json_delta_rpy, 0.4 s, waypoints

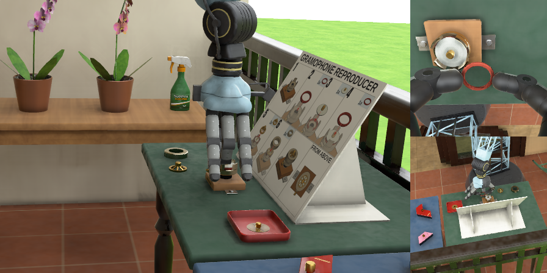R 575 -359 69, -1 0 -100, -29 -96 0, 33, tips 0 -30 158, 30 117 164, 0 26 160, -30 113 166. Camera -1 -1462 453, 42 87 -26, 90 -42 5

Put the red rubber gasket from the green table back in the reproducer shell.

{"arm": {"position": {"x": 29.0, "y": 27.1, "z": -1.3}, "rotation": {"roll": -0.1, "pitch": 0.1, "yaw": 4.3}, "grip": 0.19, "thumb": {"thumb_x": 0.0, "thumb_y": 1.7, "thumb_z": -0.5}, "index": {"index_x": 0.0, "index_y": 2.7, "index_z": -3.2}, "middle": {"middle_x": 0.0, "middle_y": -1.9, "middle_z": -0.5}, "ring": {"ring_x": 0.0, "ring_y": 5.5, "ring_z": -4.9}}}
